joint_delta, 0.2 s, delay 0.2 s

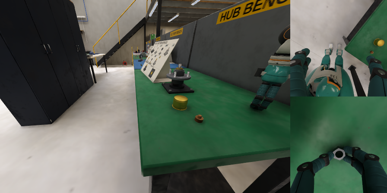R joints 38 127 -87 111 120 -35 -116, 153 -608 20, -1 1 -100, -8 100 1, 20, tips 0 -18 145, 12 19 147, -12 17 146. L joints 124 31 -72 86 -63 97 -5, 366 -65 320, 0 0 -100, 0 -100 0, 126, tips 0 75 145, 12 -74 147, -12 -74 147. Torso joints 481. Camera 179 -58 216, 69 -56 -45, -63 -78 0

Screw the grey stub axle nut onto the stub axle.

R509512518502503472496485t500513495i500487496m500491497
